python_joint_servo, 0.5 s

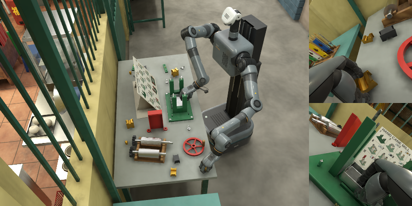R joints 121 12 -113 100 -119 72 -46, 483 86 41, 31 -3 -95, 94 -15 31, 0, tips 17 36 123, 24 54 126, 6 52 125, -13 49 121. L joints 22 62 -7 66 58 -55 4, 607 635 17, 1 1 -100, -97 -26 -1, 39, tips 17 -19 124, 26 -74 124, 6 -75 124, -13 -40 67. Torso joints 576. Base. Camera 1110 1358 1547, -20 -65 -73, -92 38 -9
right.servo_j([2.108, 0.206, -1.977, 1.754, -2.079, 1.263, -0.796])
right.gripper.move(0.000)
right.move_thumb(0.017, 0.036, 0.123)
right.move_index(0.024, 0.054, 0.126)
right.move_middle(0.006, 0.052, 0.125)
right.move_ring(-0.013, 0.049, 0.121)
left.servo_j([0.381, 1.075, -0.126, 1.145, 1.008, -0.960, 0.067])
left.gripper.move(0.039)
left.move_thumb(0.017, -0.019, 0.124)
left.move_index(0.026, -0.074, 0.124)
left.move_middle(0.006, -0.075, 0.124)
left.move_ring(-0.013, -0.040, 0.067)
torso.move(0.576)
base.move(0.000, 0.000, 0.000)

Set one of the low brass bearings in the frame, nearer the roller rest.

right.servo_j([2.106, 0.201, -1.979, 1.751, -2.081, 1.264, -0.795])
right.gripper.move(0.025)
right.move_thumb(0.017, 0.023, 0.123)
right.move_index(0.025, 0.065, 0.125)
right.move_middle(0.006, 0.065, 0.124)
right.move_ring(-0.014, 0.062, 0.120)
left.servo_j([0.382, 1.074, -0.127, 1.143, 1.008, -0.961, 0.066])
left.gripper.move(0.031)
left.move_thumb(0.017, -0.021, 0.124)
left.move_index(0.026, -0.073, 0.124)
left.move_middle(0.006, -0.067, 0.124)
left.move_ring(-0.013, -0.040, 0.066)
